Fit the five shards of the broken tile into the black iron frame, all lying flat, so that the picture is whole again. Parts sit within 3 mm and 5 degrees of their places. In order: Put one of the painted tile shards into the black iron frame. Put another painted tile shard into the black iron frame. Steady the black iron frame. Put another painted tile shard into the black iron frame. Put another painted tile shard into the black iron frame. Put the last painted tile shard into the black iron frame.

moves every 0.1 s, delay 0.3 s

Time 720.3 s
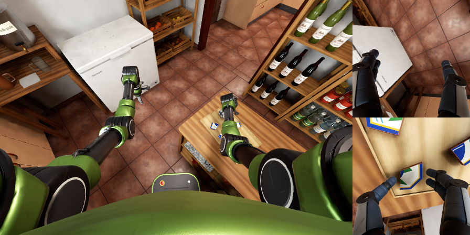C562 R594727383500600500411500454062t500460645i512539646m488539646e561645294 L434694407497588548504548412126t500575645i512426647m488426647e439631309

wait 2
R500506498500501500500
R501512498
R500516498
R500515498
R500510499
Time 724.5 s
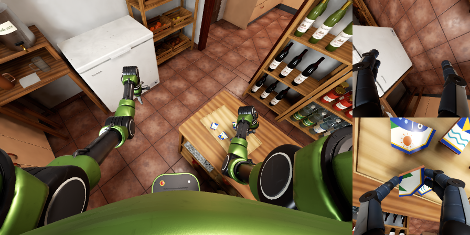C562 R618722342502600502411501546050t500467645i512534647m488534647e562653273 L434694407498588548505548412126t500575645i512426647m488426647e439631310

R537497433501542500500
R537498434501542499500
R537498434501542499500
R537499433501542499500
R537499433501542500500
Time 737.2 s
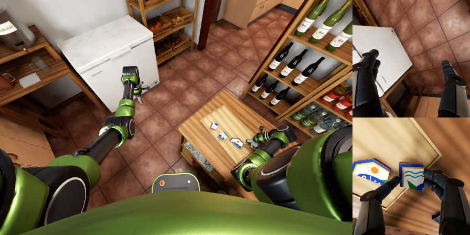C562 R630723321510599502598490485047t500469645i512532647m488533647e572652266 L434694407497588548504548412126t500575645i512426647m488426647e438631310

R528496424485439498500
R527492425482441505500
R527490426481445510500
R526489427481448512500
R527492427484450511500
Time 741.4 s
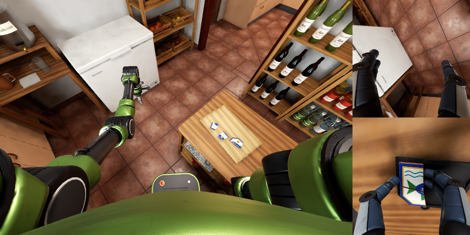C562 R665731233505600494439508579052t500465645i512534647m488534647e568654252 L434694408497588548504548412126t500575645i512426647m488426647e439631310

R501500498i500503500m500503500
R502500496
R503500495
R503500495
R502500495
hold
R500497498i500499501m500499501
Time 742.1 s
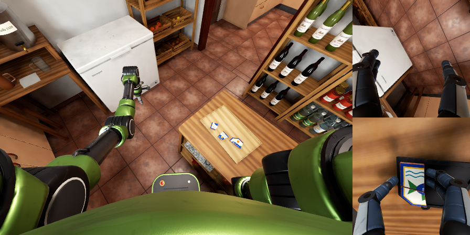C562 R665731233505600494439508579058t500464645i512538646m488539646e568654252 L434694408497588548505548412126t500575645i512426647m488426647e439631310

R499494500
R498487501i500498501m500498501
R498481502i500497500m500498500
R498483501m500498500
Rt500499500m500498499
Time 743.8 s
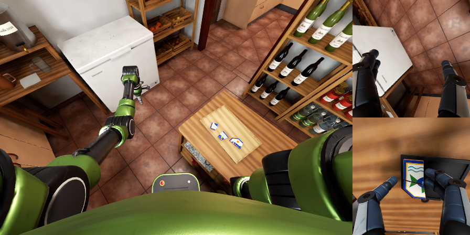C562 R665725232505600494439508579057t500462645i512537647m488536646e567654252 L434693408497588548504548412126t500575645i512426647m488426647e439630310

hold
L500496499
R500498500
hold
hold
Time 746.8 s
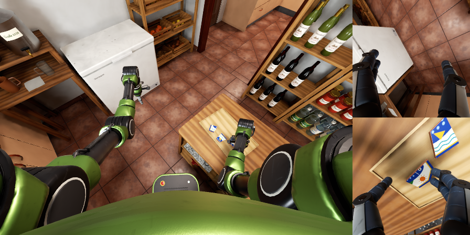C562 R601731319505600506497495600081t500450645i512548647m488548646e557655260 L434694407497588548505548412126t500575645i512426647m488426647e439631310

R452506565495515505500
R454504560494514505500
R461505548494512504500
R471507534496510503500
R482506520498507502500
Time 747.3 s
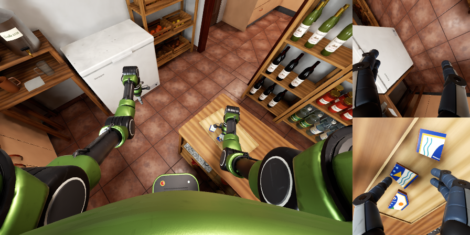C562 R581736347503600505519495598081t500450645i512548647m488548646e560651280 L434694407497588548504548412126t500575645i512426647m488426647e439631310

hold
R496500503500502501500
hold
hold
R500499499
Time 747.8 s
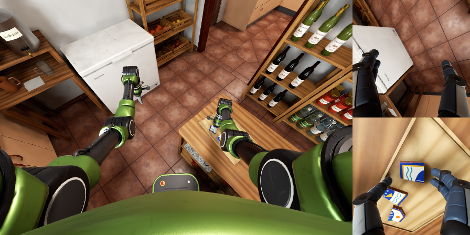C562 R571738358501600500530500596081t500450645i512548647m488548646e562642299 L434694407497588548505548412126t500575645i512426647m488426647e439631309

hold
hold
hold
R501498498
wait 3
R500499499
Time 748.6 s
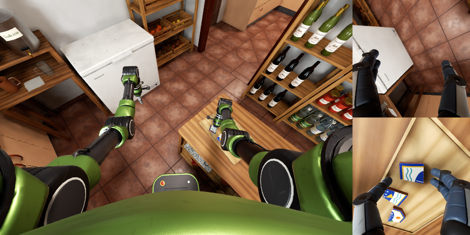C562 R571738358500600500530500595081t500450645i512548647m488548646e562642299 L434694407497588548505548412126t500575645i512426647m488426647e439631309

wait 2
R499505500t500505500i500495500m500495500
R498510501
R498514501t500505500i500495500m500495500
R499513501t500505500i500495500m500495500
Rt500505500i500495500m500495500
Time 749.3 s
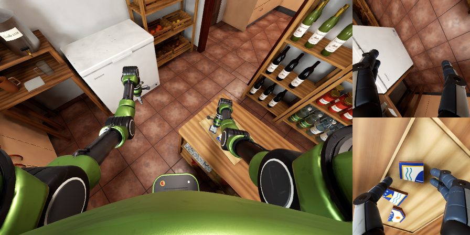C562 R572739358500600500530500595077t500452645i512546647m488546646e562642300 L434694407497588548505548412126t500575645i512426647m488426647e439631309

R500504499t500505500i500495500m500495500
Rt500505500i500495500m500495500
Rt500505500i500495500m500495500
Rt500505500i500495500m500495500
Rt500505500i500495500m500495500
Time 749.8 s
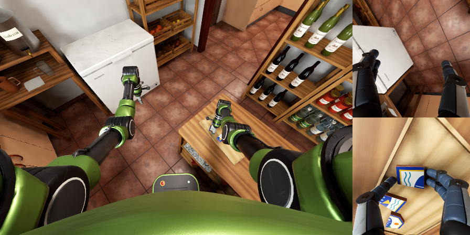C562 R571743359500600500530500595064t500459645i512540647m488540646e563638305 L434694407497588548505548412126t500575645i512426647m488426647e439631309

Rt500500501i500495500m500495500
Rt500503500i500498500m500498500
Rt500508498i500495499m500495499
Rt500514497i500493499m500492499
Ri500492498
Rt500513497i500490498m500490498
Rt500512498
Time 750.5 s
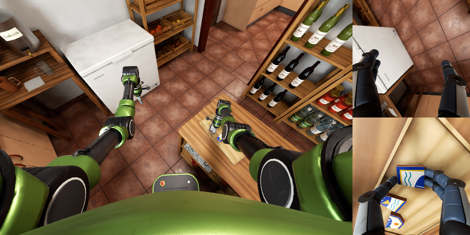C562 R571743359500600500530500595054t500464645i512535647m488535647e563638306 L434694407497588548505548412126t500575645i512426647m488426647e439631309

Rm500489498
R499497499
R499492498
R501486497
R507482489500501500500
R515481480501504500500
R525484467503506500500
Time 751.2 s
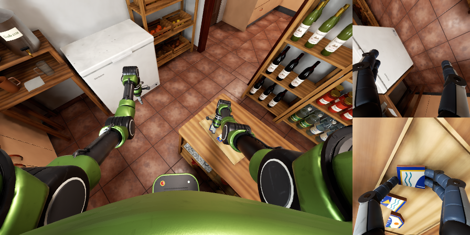C562 R571743359500600500530500595053t500465645i512535646m488535647e563638305 L434694407497588548505548412126t500575645i512426647m488426647e439631309

R534489456505509499500
R540492448507510498500
R543494443508510497500
R543494440508510496500
R544495439507510496500
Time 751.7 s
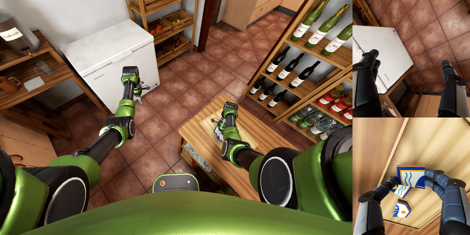C562 R579737349500600503536497593053t500465645i512535646m488535646e563647289 L434694407498588548505548412126t500575645i512426647m488426647e439631309

R543495439505510496500
R544495440503509497500
R544495440501509497500
R544496440500509497500
R544497440499509498500
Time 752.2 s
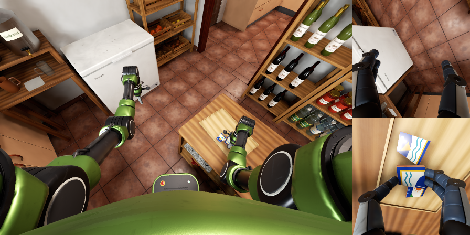C562 R596735327505599512548487587053t500465645i512534646m488535647e560654265 L434694407498588548505548412126t500575645i512426647m488426647e439631310

R544498440498509499500
R545498441497508499500
R545499441496508500500
R546499442496509501500
R546500442495510502500
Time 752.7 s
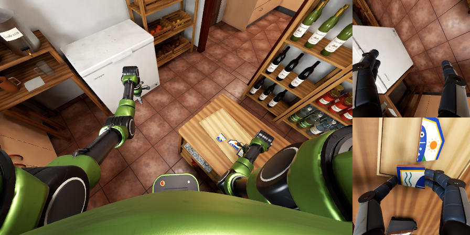C562 R614734305508599512558485580053t500465645i512534646m488535646e557655256 L434694407498588548505548412126t500575645i512426647m488426647e439631310

R546501442495510503500
R547502442494510504500
R547503441494511506500
R547503442494512507500
R545502443494513508500
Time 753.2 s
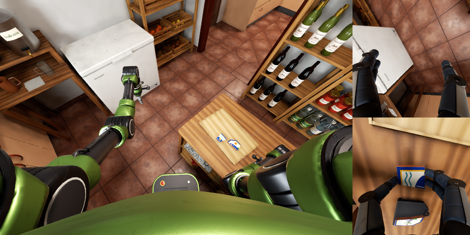C562 R631734283507600506567491573053t500465645i512534646m488535647e562655257 L434694408498588548505548412126t500575645i512426647m488426647e439631310

R542502445494513508500
R533505455495511506500
R523507466496508505500
R513506480
R506503490499503501500
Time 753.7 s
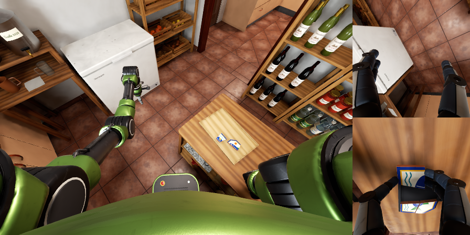C562 R648736261497600499579503562053t500465645i512534646m488535647e582651258 L434694408497588548504548412126t500575645i512426647m488426647e438631310

hold
hold
hold
hold
hold
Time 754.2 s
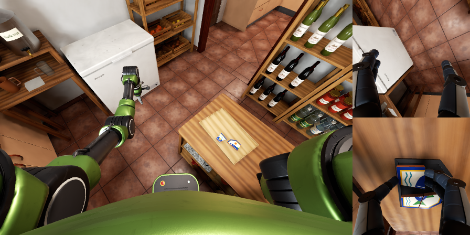C562 R653738255494600496582507557053t500465645i512534646m488535646e593646257 L434694408497588548504548412126t500575645i512426647m488426647e438631310

hold
hold
R499499500
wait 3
R499501498
R499503498
R499507498
R499510499
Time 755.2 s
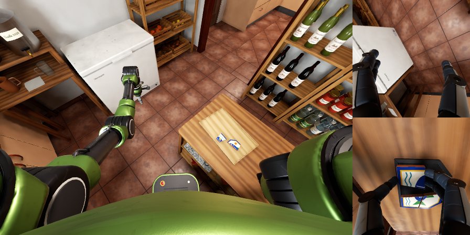C562 R653738255494600496582507556053t500465645i512534646m488535646e594646257 L434694408497588548504548412126t500575645i512426647m488426647e438631310

R498509500
R498506500
R498503500
hold
hold
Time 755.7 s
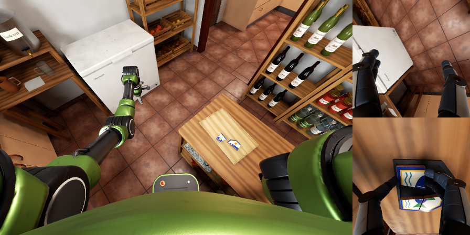C562 R653741254494600496582507556053t500465645i512534646m488535647e595645257 L434694408497588548504548412126t500575645i512426647m488426647e438631310

hold
Rt500509499i500492499m500492499
Rt500503500i500497500m500497500
Rt500499500i500501500m500501500
Rt500498500i500502500m500502500
Rt500497500i500504500m500504500
Rt500497500
Ri500503500
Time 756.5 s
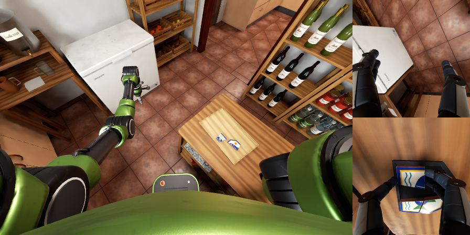C562 R653742255494600496582507556054t500464645i512535647m488535647e596645257 L434694408497588548504548412126t500575645i512426647m488426647e438631310

R499499499t500498500
hold
R497499498
R495499497
R494499496
R495499496
R496499497
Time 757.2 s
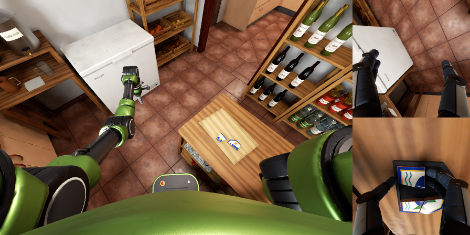C562 R653742255494600496582507556062t500460645i512539647m488539647e596645257 L434694408497588548504548412126t500575645i512426647m488426647e438631310

hold
R499497499
R500493500
R501486500
R501480500
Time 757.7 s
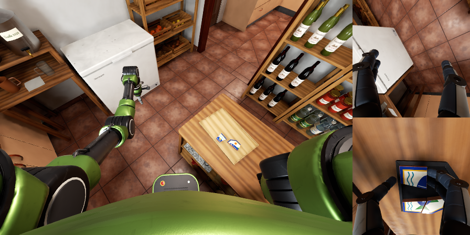C562 R651742254494600496582507556064t500460645i512540647m488540647e593646257 L434694408497588548504548412126t500575645i512426647m488426647e438631310

R501483500
R499489500
hold
hold
hold
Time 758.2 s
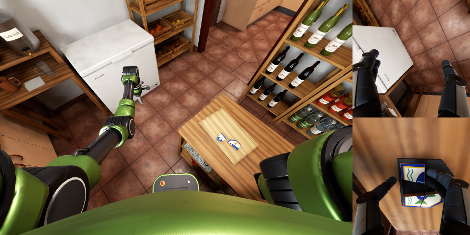C562 R652737254494600496582507556063t500460645i512540647m488540647e591647257 L434694408497588548504548412126t500575645i512426647m488426647e438631310

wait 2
R493497508501499497500t500497500i500502500m500502500
R485495519502498494500
R472495534504497491500t500498500
R462495546505497489500
R453495554506498488500
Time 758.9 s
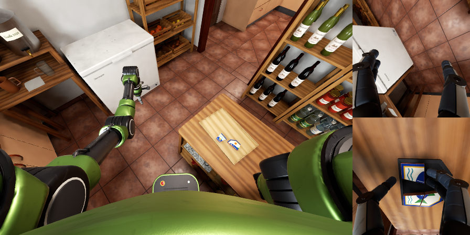C562 R652736254494600496582507556063t500460645i512540647m488540647e590648257 L434694408497588548504548412126t500575645i512426647m488426647e438631310

R449494558507499489500
R447494559508501491500
R447495560507502494500
R448497560506503496500
R449498561505503499500
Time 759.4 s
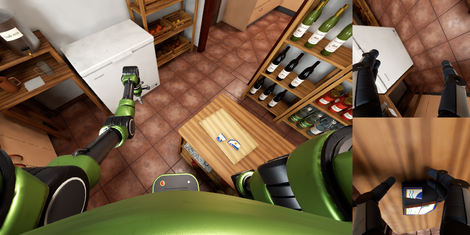C562 R638734272509600502580492559067t500457645i512542647m488541647e568654257 L434694408497588548505548412126t500575645i512426647m488426647e439631310

R449500562505504501500
R450500562504504503500
R449501562502504504500
R450502562500503506500
R451503563498502507500
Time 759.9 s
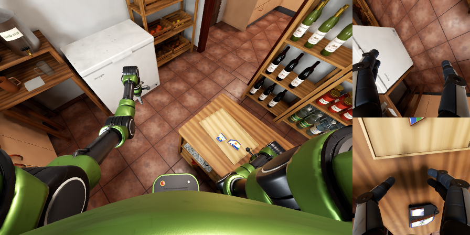C562 R621733293515599508581483556067t500457645i512542647m488541647e555656254 L434694408497588548505548412126t500575645i512426647m488426647e439631310

R452504563497500508500
R452505561495499509500
R454506557495497509500
R462509546495498508500
R472511534496499505500
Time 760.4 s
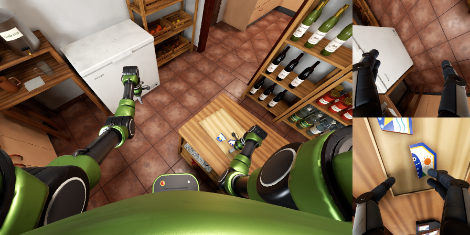C562 R602734317510599507584488552067t500457645i512542647m488541647e558655259 L434694408497588548505548412126t500575645i512426647m488426647e439631310

R484509520
R492505509
R497501503500500501500
hold
hold
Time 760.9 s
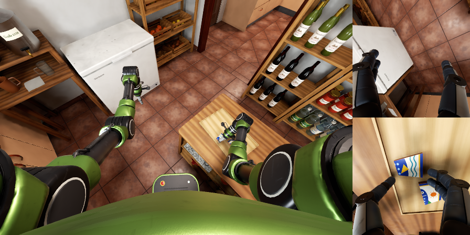C562 R586738336501600500584499555067t500457645i512542647m488541647e563653273 L434694407497588548504548412126t500575645i512426647m488426647e439631309

hold
R499505499
R498511499
R498514499
R499513499
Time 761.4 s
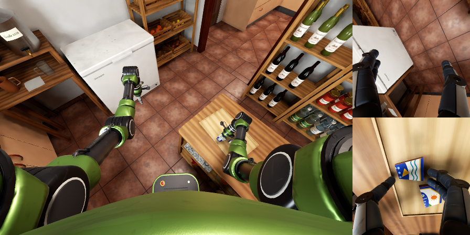C562 R585738338500600500584500555067t500457645i512542647m488541647e564652274 L434694407497588548505548412126t500575645i512426647m488426647e439631310

hold
hold
hold
R500500499
hold
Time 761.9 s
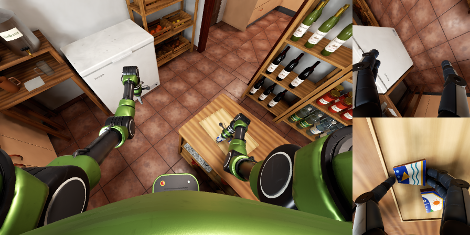C562 R585743337500600500584500555067t500457645i512542647m488541647e564652276 L434694407497588548505548412126t500575645i512426647m488426647e439631310

hold
Rt500504500i500496500m500496500
Rt500505500i500495500m500495500
Rt500505500i500495500m500495500
Rt500505500i500495500m500495500
Rt500501500i500499500m500499500
Rt500505499i500496499m500496499
Rt500510499i500493499m500493499
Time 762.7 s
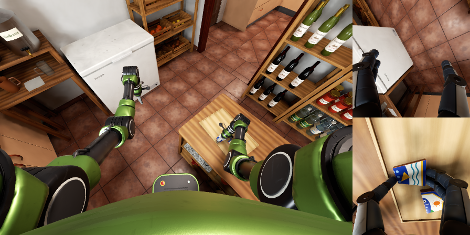C562 R585743337500600500584500555059t500461645i512538647m488538647e565652276 L434694407497588548505548412126t500575645i512426647m488426647e439631310

Rt500513498i500490499m500490499
R499499499m500491499
Rt500513498i500489499m500489499
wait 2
R500493499
R501487498500502500500
R507481490500511500500
R515479479500523501500
R527480464500537501500
R537482452499548501500
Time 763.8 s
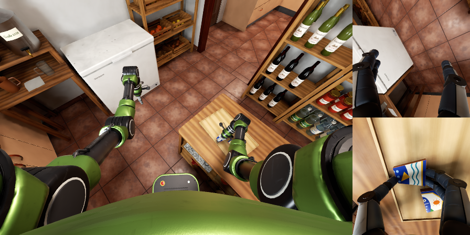C562 R585742337500600500584500555057t500463645i512537647m488537647e564652276 L434694407497588548505548412126t500575645i512426647m488426647e439631310

R544485444499555501500
R546488440498558501500
R547491439498559500500
R547492439498560500500
R547494439498560500500
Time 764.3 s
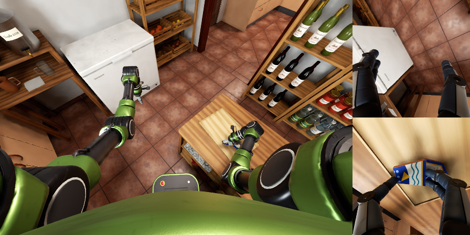C562 R595735325499600500599501511057t500463645i512537647m488537647e561655262 L434694407498588548505548412126t500575645i512426647m488426647e439631310

R547495438498560500500
R548496438497560499500
R548497438497560499500
R549498438497560499500
R548499438497560499500
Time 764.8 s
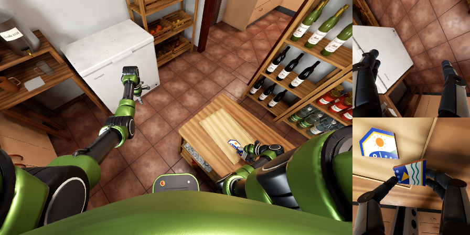C562 R614732302497600499577502436057t500463645i512537647m488537647e555656253 L434694408498588548505548412126t500575645i512426647m488426647e439631310

R549500438496560499500
R549501438496560499500
R549503438496560499500
R549504438496559499500
R549507438495559499500
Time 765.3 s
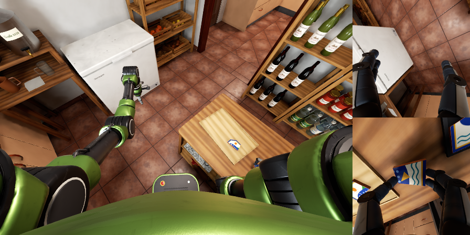C562 R631731281495600499515500401057t500463645i512537647m488537647e553656252 L434694408498588548505548412126t500575645i512426647m488426647e439631310

R547509440495558498500
R539512451495549498500
R528514465496537498500
R517511480497523498500
R509506490
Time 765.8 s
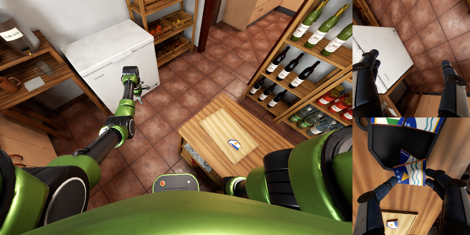C562 R651734255493600498434494425057t500463645i512537647m488537647e560655251 L434694408498588548504548412126t500575645i512426647m488426647e439631310

hold
hold
hold
hold
hold
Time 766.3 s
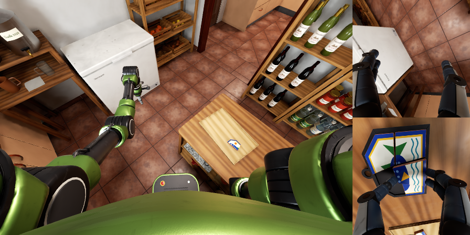C562 R658737246494600497412493452057t500463645i512537647m488537647e565655250 L434694408497588548504548412126t500575645i512426647m488426647e438631310

R498501499
R497504499
R497508499500500501500
R498511499
R499510499
R500507500
